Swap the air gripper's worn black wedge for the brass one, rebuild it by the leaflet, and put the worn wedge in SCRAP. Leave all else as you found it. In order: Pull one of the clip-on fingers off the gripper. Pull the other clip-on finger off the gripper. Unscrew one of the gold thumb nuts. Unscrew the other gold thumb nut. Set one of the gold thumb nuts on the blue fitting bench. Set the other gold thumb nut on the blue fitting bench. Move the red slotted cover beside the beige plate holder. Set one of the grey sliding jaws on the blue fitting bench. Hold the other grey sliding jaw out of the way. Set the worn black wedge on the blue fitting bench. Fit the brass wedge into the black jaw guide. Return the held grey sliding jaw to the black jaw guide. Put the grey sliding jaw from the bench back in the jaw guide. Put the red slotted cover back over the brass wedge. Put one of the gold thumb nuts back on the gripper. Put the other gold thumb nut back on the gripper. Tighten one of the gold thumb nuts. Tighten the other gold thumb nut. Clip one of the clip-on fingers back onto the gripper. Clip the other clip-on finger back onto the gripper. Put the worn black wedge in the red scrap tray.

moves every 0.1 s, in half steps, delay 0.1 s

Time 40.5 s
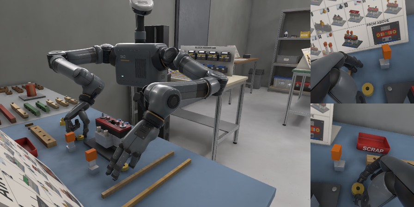C518 R426591428525591468413507452010t517529623i525565624m506545564r487542557e372525515 L478586378470593520544495590096t517513622i529394623m506393625r487460566e563544458

Rt501503499i500497499 L493464518498504496500t500485502i499514502m500509500
Rt500499500i500501500 L487440529494506494500t500483501i498516501m500512500
Rt500499500i500502500 L481426537494508494500t500487500i499511500m500512500e514462499
Rt500499500i500502500 L480422539494510494500t500495500i499509500m500512500
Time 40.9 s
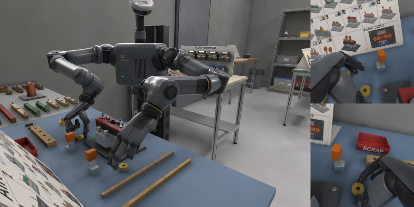C518 R426591428525591468413507452012t517527623i525567624m506545564r487542557e372525515 L476576382473594519547496588074t517497624i528409625m506403625r487460566e565539458

R500498500t500498500i500502500 L482426539494510492500t500496500i500504500m500511500
R500490500t500496500i500504500 L485444531496508494500i500504500m500505500
R500478500t500496500i500503500 L489462520496506496500t500496500i500499500m500499500
R502470500t500496500m500499504r500499504 L491474522496506496500t500493500i500501500m500500499r500500499
